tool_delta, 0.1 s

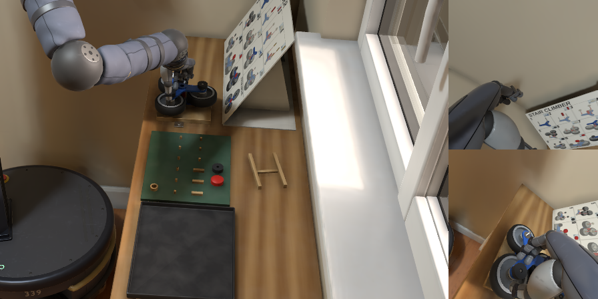R -60 979 1439, 0 100 0, 10 0 99, 36, tips 15 21 125, 24 72 125, 6 72 125, -10 40 66, -21 39 59. L 101 502 1656, 0 100 0, -97 0 -24, 96, tips 15 12 123, 21 -106 124, 4 -106 125, -13 -107 122, -28 -104 102. Camera 1815, 5 63 78, 100 -8 0

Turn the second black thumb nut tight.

R499500500501501500498t500503500i500498500m500498500r500500500l500500500 L500499500
